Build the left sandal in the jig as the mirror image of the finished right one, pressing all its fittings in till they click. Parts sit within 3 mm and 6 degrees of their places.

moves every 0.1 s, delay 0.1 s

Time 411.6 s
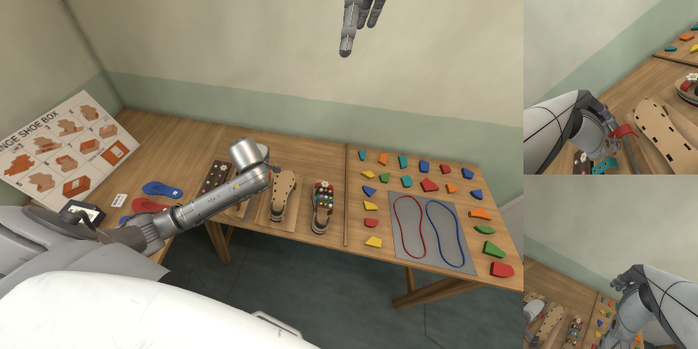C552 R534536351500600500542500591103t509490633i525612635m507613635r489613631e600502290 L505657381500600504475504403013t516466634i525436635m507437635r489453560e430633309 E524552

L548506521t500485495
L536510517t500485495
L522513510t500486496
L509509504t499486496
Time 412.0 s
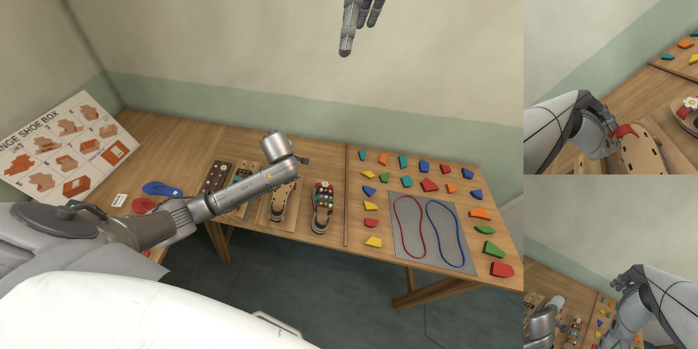C552 R534536351500600500542500591103t509490633i525612635m507613635r489613631e599502290 L523660389500600504475504403013t516466634i526436635m507437635r489453560e444631315 E524552

L502502500500501499500t499486496
Lt499485496
Lt499485496
Lt499485496
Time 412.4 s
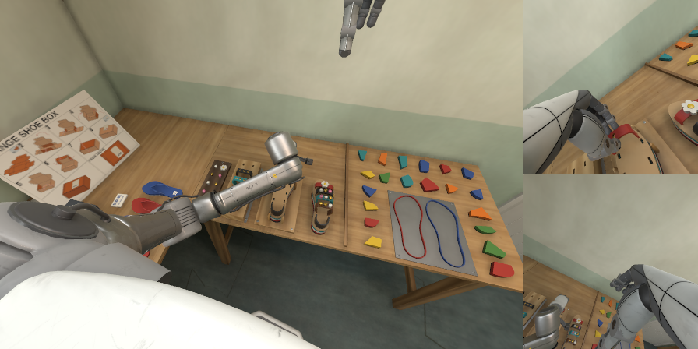C552 R534535351500600500542500591103t509490633i525612635m507613635r489613631e600502290 L524662390501600504474504403013t516466634i525436635m507437635r489453560e445631316 E524552

Lt499485495
L500500499t499485495
L499500499t499485495
Lt499486496
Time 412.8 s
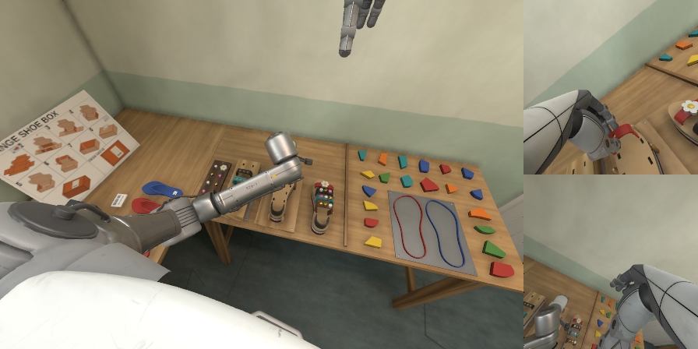C552 R534535351500600500542500591103t509490633i525612635m507613635r489613631e600502290 L524662390501600504474504403013t516466634i525436635m507437635r489453560e444631315 E524552

Lt499486496
Lt499486496
Lt499485496
L500501497501500500500t499485496
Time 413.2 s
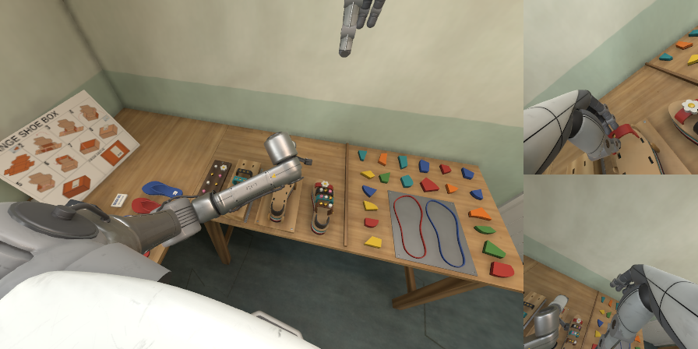C552 R534535351500600500542500591103t509490633i525612635m507613635r489613631e600502290 L524662390501600504474504403013t516466634i525436635m507437635r489453560e444631315 E524552

L500505494502500500500t499485495
L500509494502500500500t499485495
L500509496t498485495
L499507498t498486496i499506498
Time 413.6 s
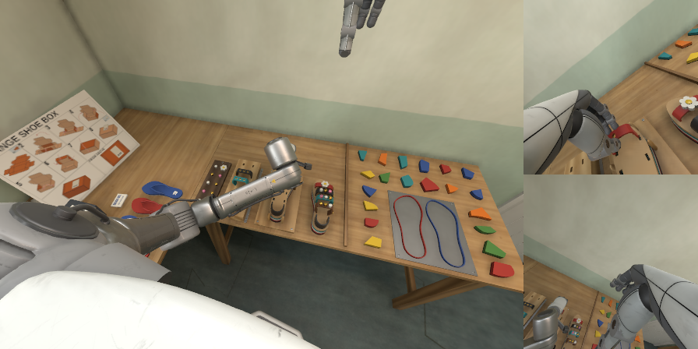C552 R534535351500600500542500591103t509490633i525612635m507613635r489613631e600502290 L524665389501600506474506404013t516466634i525436635m507437635r489453560e443633313 E524552

Lt498486496
L500500499t498486496
Lt498485496
Lt498485496
Lt498485495
Lt498485495
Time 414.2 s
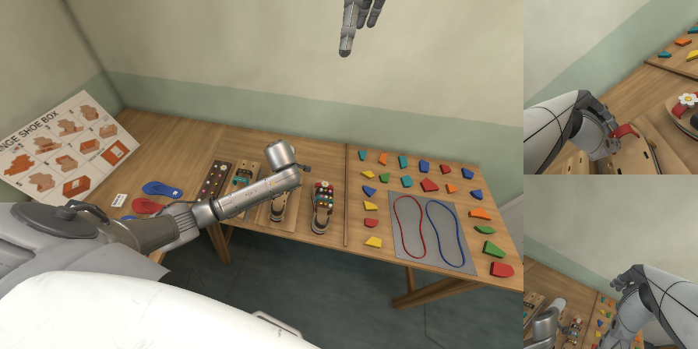C552 R534535351500600500542500591103t509490633i525612635m507613635r489613631e600502290 L524666389501600506474506404013t516466634i525436635m507437635r489453560e443633313 E524552

L501498499t498485495
Lt498486496
Lt498486496
Lt498486496
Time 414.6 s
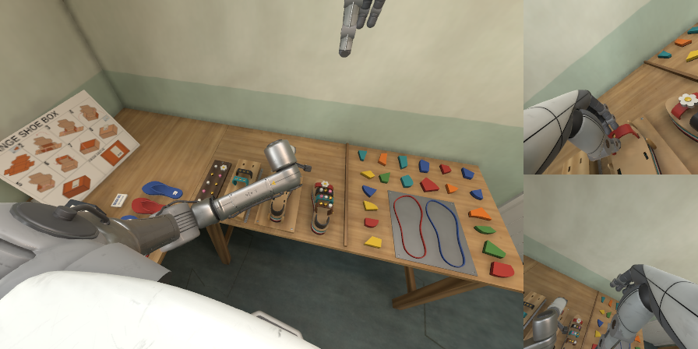C552 R534535351500600500542500591103t509490633i525612635m507613635r489613631e600502290 L524666389501600506474506404013t516466634i525436635m507437635r489453560e443633313 E524552

Lt498486495
L500500498t498485495
L500508498t497486495
L500516499t497486496
L500518499t497486496
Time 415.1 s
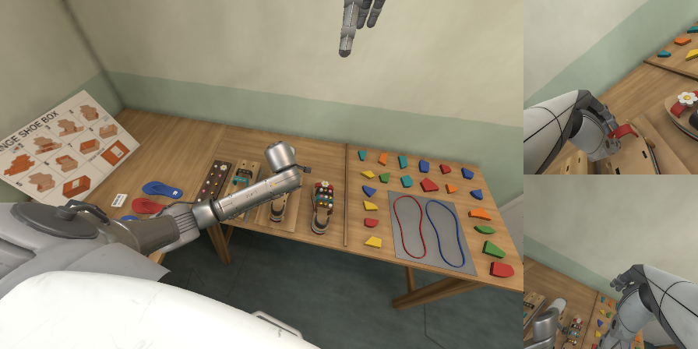C552 R534535351500600500542500591103t509490633i525612635m507613635r489613631e600502290 L524670388501600506474506404013t516466634i525436635m507437635r489453560e444633312 E524552

L500515499t497486496i499505498
L500508499t497485496
Lt497485495
Lt497486495
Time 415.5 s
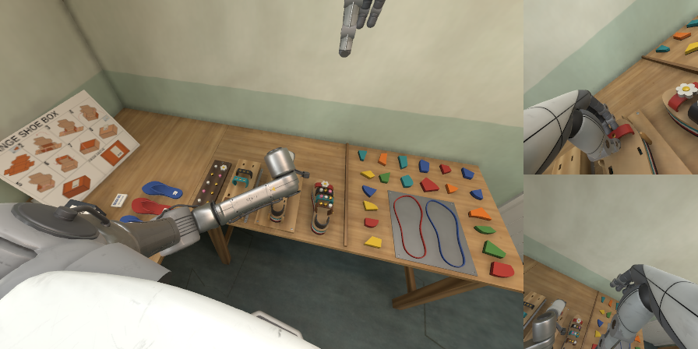C552 R534535351500600500542500591103t509490633i525612635m507613635r489613631e600502290 L524674389501600506474506404013t516466634i525436635m507437635r489453560e444634311 E524552

Lt497486495
Lt497490497i500504499m499506498
Lt499496499i500501499m500502499
Lt500500501i500499500m500499500
Lt500501500
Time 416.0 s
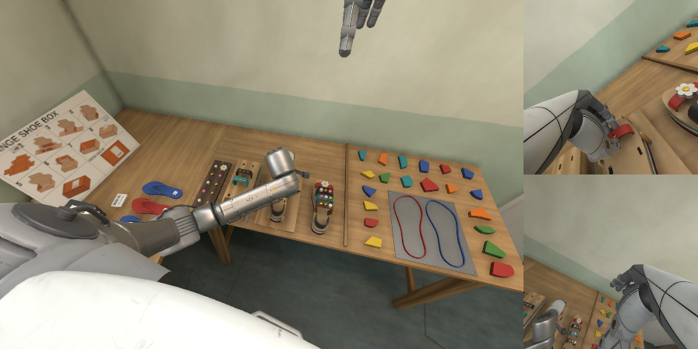C552 R534535351500600500542500591103t509490633i525612635m507613635r489613631e600502290 L524674389501600506474506404014t516466634i526435635m507436635r489453560e444634311 E524552

Li500499500m500499500
Lt500501500i500499500
Lt500503500i500497500m500497500
Lt499504500i500496500m500496499
Lm500496500
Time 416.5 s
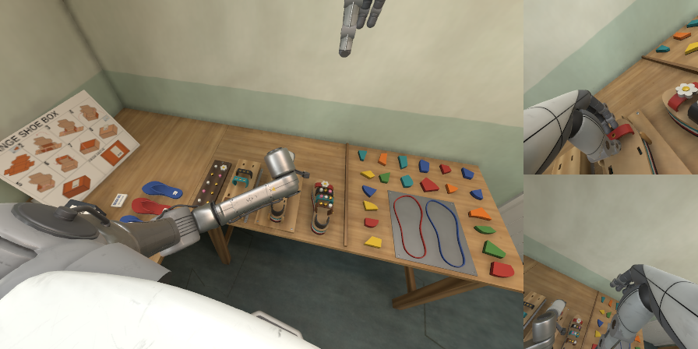C552 R534535351500600500542500591103t509490633i525612635m507613635r489613631e600502290 L524674389501600506474506404021t515470634i526432635m507432635r489453560e444634311 E524552

Lt500501500m500496500r500502505
L500498499i500498500r500503507
L500492499r500503507
L499485497r500501506
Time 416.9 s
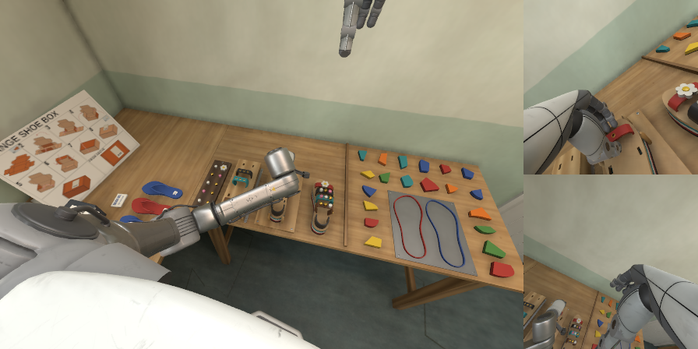C552 R534535351500600500542500591103t509490633i525612635m507613635r489613631e600502290 L524673389501600506474506404026t515471634i526429635m507428635r489456566e444634311 E524552

L497488490497500501500r500500504e498498503
L495497483494499502500r500500503e498499501
L496506486495499501500r500500502
L498512493
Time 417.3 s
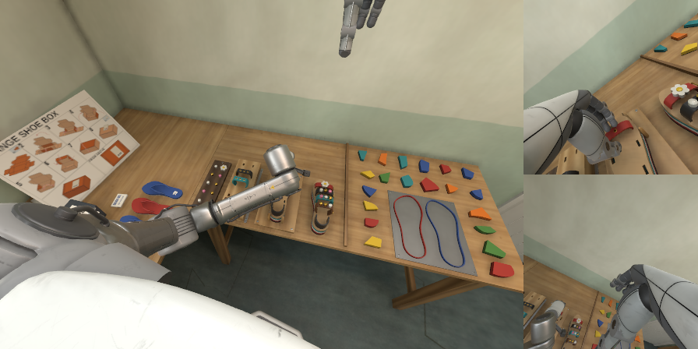C552 R534536351500600500542500591103t509490633i525612635m507613635r489613631e600502290 L522671384500600501475501403026t515471634i526429635m507428635r489457571e442634311 E524552

L500514497
L499518497i500499501
L499518496
L499517496m500498502
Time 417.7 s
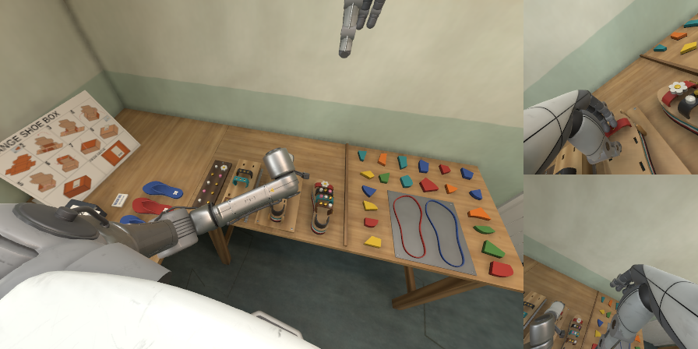C552 R534536351500600500542500591103t509490633i525612635m507613635r489613631e600503291 L523673385501600503475503403025t515471634i525430634m507429634r489457571e443635311 E524552

Li500498502
hold
L499515496t500502500i501494503m501494503
L499505497t499506500i501489503m501489503
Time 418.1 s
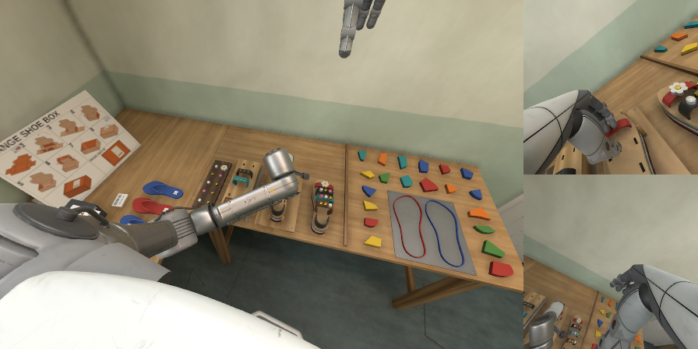C552 R535536352500600500542500591103t509490633i525612635m507613635r489613631e600503291 L523672385502600504475504403024t515471634i525430634m506430634r489457571e443635311 E524552

L499494498t499505500i501487502m501488502
L498484500i501487501m500489501
L494476502i500493500m500495500
L475480504500500500500i500502499m500502499
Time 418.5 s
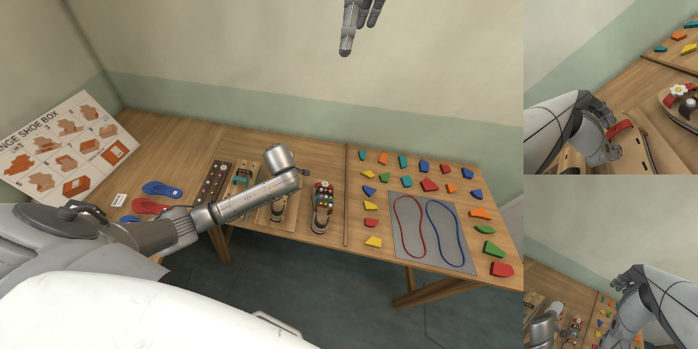C552 R534536351500600499542501591103t509490633i525612635m507613635r489613631e600502289 L521667384500600501475501403042t514476634i526417636m507417636r489457571e442634311 E524552

L456488507501500500500i500505499m500505499e465494501
L446495510502500500500i500505499e456493498
L444498513502500499500
L445500513502500499500
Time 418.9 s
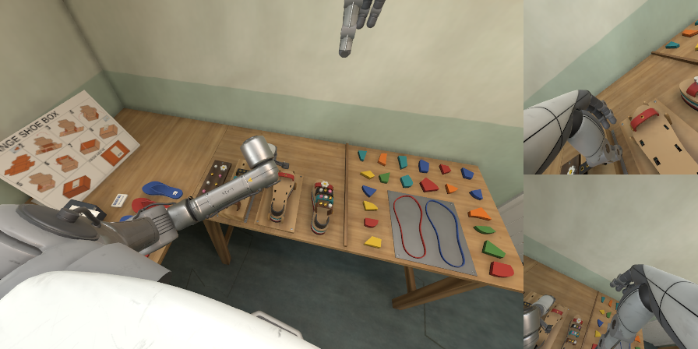C552 R534535351500600500542500591103t509490633i525612635m507613635r489613631e600502290 L501664389501600503475503403038t514476634i526422635m507422635r489457571e425632310 E524552

L448501512502500500500
L459503509502500500500
L472505506
L486504502
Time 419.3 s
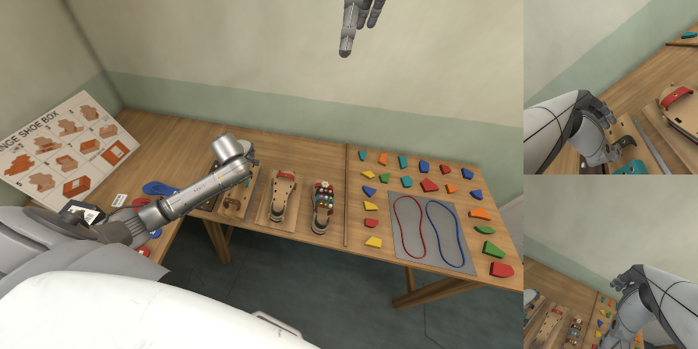C552 R534536351500600500542500591103t509490633i525612635m507613635r489613631e600502290 L484666394502600505475505403037t514476634i526422635m507422635r489457571e412629306 E524552

hold
hold
hold
hold
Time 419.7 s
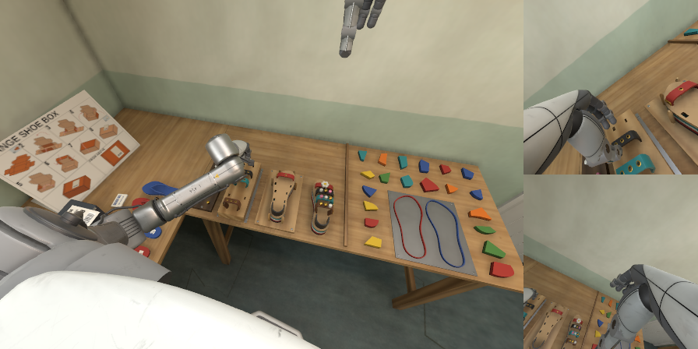C552 R534536351500600500542500591103t509490633i525612635m507613635r489613631e600502290 L482666394502600505475505403037t514476634i526422635m507422635r489457571e411629306 E524552

L501508498t500499500i500501500m500502500
L501517498t501496500i500505500m500505500
L501520499m500505500
L500516499t501496500i500505500m500505500
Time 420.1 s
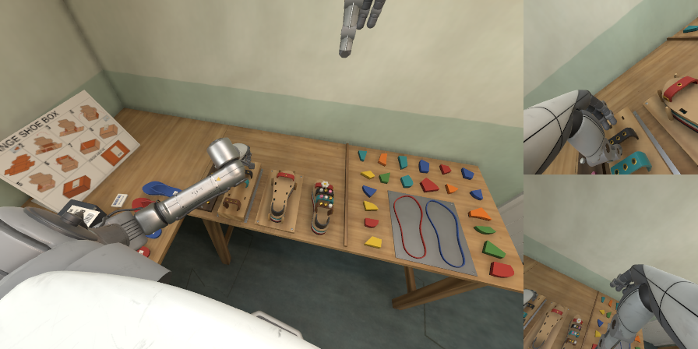C552 R534536351500600500542500591103t509490633i525612635m507613635r489613631e600502290 L483672394502600505475505403031t515473634i526426635m507426635r489457571e413631304 E524552

L500510499t501496500i500505500m500505500
Lt501496500i500505500m500505500
Lt501496500i500505500m500505500
L501498498500500501500t501496500i500505500m500505500
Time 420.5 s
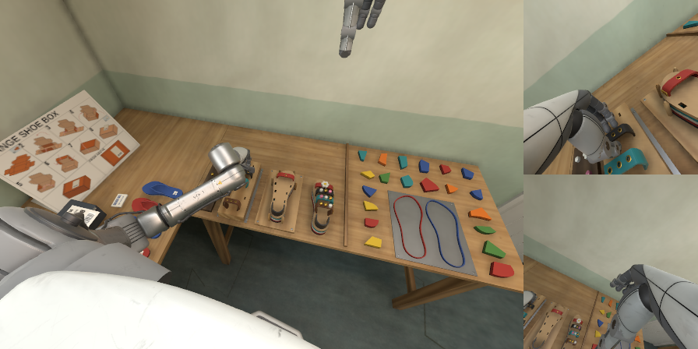C552 R534536351500600500542500591103t509490633i525612635m507613635r489613631e600502290 L482675394501600505475505403021t515469634i526432635m507432635r489457571e413631303 E524552

Lt501496500i500505500m500505500
Lt501496500i500505500m500505500
L500499499t500501500i500505500m500501500
Lt500494498i499502499m500503498r500500499
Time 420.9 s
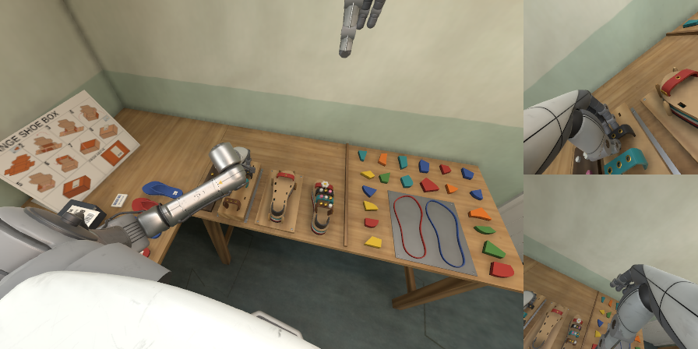C552 R534536351500600500542500591103t509490633i525612635m507613635r489613631e600502290 L482675394501600505475505403015t516468635i526436636m507436636r489457571e413631304 E524552

Lt501488496i498504498m499505497r500500497
Lt502482494i498506497m499507496
Lt501484495m499507497r500500497
Lt501485496r500500497
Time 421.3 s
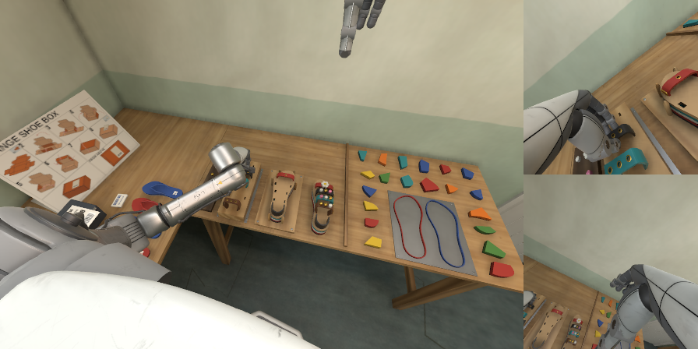C552 R534536351500600500542500591103t509490633i525612635m507613635r489613631e600502290 L482675394501600505475505403013t516465634i525436635m506436635r489457568e413631304 E524552

Lt501486496i499507498r500500497
L501498499t501485496r500500497
L501493499t501485496r500499497
L500486499t501485496r500499497e497496506
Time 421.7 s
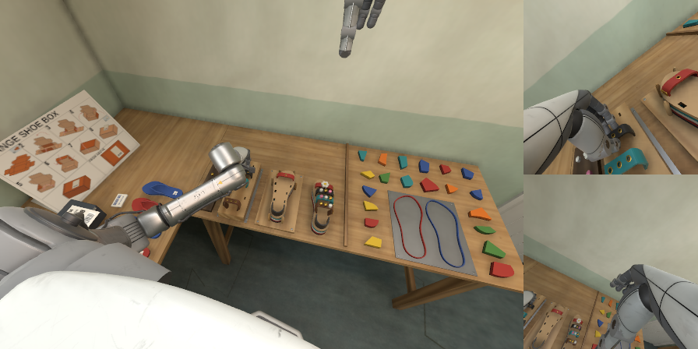C552 R534536351500600500542500591103t509490633i525612635m507613635r489613631e600502290 L483674394501600505475505403013t516465634i525436635m506436635r489456564e413631304 E524552

L500477499t500486496i499508497r500499497e495493509
L501470498t500486495e496493511
L506464496t500486495r500499498e500493512
L514464494t500485496i499507498e506495514
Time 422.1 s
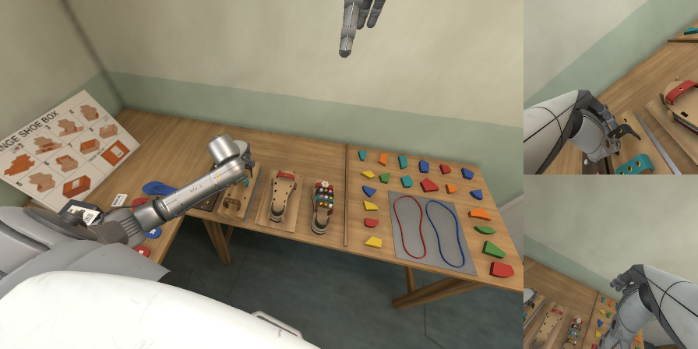C552 R534536351500600500542500591103t509490633i525612635m507613635r489613631e600502290 L483663393501600505475505403013t516466634i526436635m506436635r489455561e412628307 E524552

L529475489t500485496r500498499
L544489484t500485496
L552497482t500485495
L553499482t500485495
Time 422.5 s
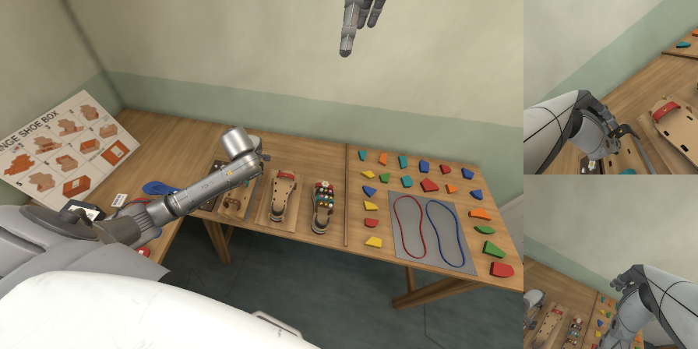C552 R534535351500600500542500591103t509490633i525612635m507613635r489613631e600502290 L499656388501600505475505403013t516465634i526436635m506436635r489453560e423631311 E524552

L552499483t500485495
L549499484t500486495e539503507
L537504488t500486495
L523509493499501499500t500486495
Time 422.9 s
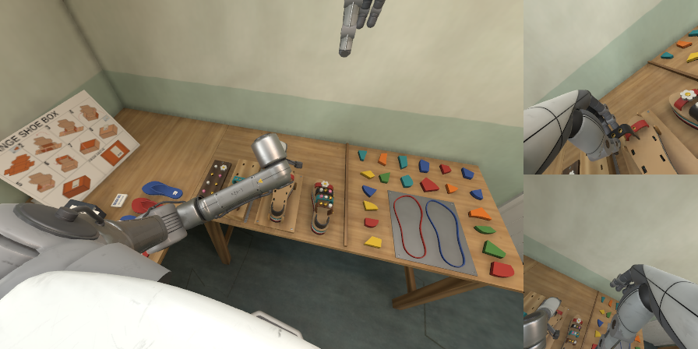C552 R534535351500600500542500591103t509490633i525612635m507613635r489613631e600502290 L518657382500600505475505403013t516465634i526436635m506436635r489453560e438633312 E524552

L510507496t499486496m500507497
L502502498500500500500t499486496
Lt499486496
L500499499t499485496
